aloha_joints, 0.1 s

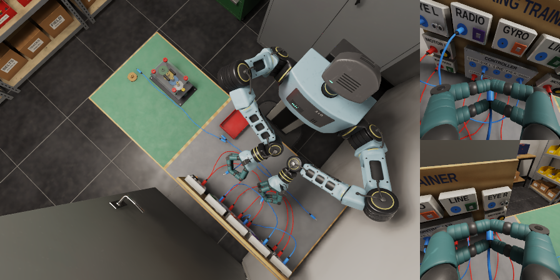R joints 129 15 -119 116 59 -85 -150, 534 -69 1164, 85 -26 -47, -29 -96 0, 0, tips 19 -4 107, 19 4 107, -19 9 109, -19 -9 110. L joints 123 34 -131 134 32 -77 -134, 517 131 1092, 88 7 -47, 20 -95 23, 0, tips 19 4 107, 19 -4 107, -19 -9 109, -19 9 109. Torso joints 754. Base. Camera 601 -111 2213, -11 -10 -99, -68 73 0
[2.151, 0.594, -2.284, 2.333, 0.566, -1.341, -2.345, 0.00, 0.019, 0.004, 0.107, 0.019, -0.004, 0.107, -0.019, -0.009, 0.109, -0.019, 0.009, 0.109, 2.248, 0.256, -2.078, 2.025, 1.035, -1.488, -2.616, 0.00, 0.019, -0.004, 0.107, 0.019, 0.004, 0.107, -0.019, 0.009, 0.109, -0.019, -0.009, 0.110, 0.754, 0.000, 0.000, 0.000]

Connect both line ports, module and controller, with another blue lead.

[2.016, 0.638, -2.303, 2.234, 0.345, -1.170, -2.387, 0.00, 0.019, -0.011, 0.091, 0.019, 0.017, 0.081, -0.019, 0.016, 0.079, -0.019, -0.016, 0.079, 2.212, 0.209, -2.066, 1.947, 0.958, -1.340, -2.711, 0.00, 0.019, 0.011, 0.091, 0.019, -0.018, 0.081, -0.019, -0.016, 0.079, -0.019, 0.016, 0.078, 0.754, 0.000, 0.000, 0.000]
